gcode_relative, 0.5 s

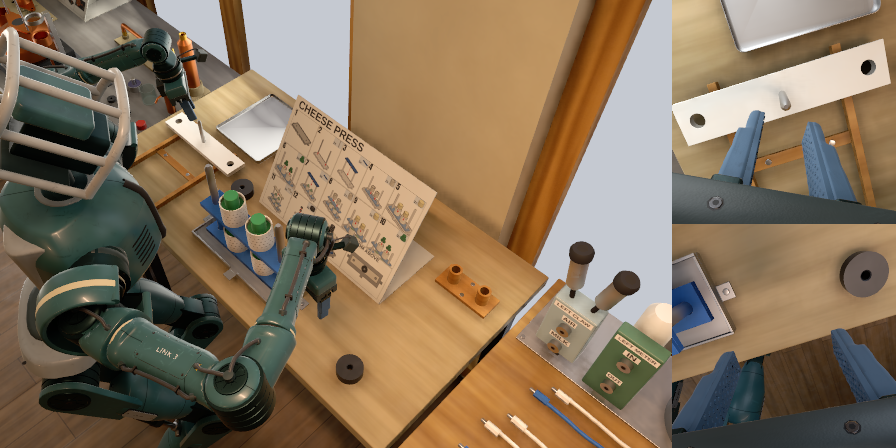R 417 -186 164, -2 0 -100, 40 -91 -1, 75. L 250 451 139, 20 -1 -98, 0 -100 1, 32. Base. Camera 305 -825 1213, 16 60 -78, 97 -25 0

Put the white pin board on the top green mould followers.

T1 G91 G1 X50.7 Y-55.0 Z-32.3 A-0.3 B-0.1 C5.1 S74.6
